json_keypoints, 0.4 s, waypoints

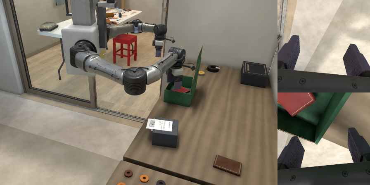R 544 -171 130, 1 0 -100, 42 -91 0, 82. L 440 300 134, 0 1 -100, 0 -100 -1, 82. Base. Camera 465 -1381 739, -8 87 -49, 99 11 3
{"right": {"points": [543.1, -171.5, 249.9, 522.2, -125.2, 129.8, 565.3, -217.2, 129.9]}, "left": {"points": [440.3, 299.2, 253.6, 439.8, 249.0, 133.2, 439.8, 351.0, 133.9]}, "base": [0.0, 0.0, 0.000]}

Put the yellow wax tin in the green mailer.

{"right": {"points": [542.8, -172.3, 250.4, 521.8, -126.2, 130.4, 565.0, -218.2, 130.5]}, "left": {"points": [440.0, 298.4, 253.5, 439.7, 248.2, 133.2, 439.7, 350.2, 133.9]}, "base": [16.9, 65.0, -0.197]}
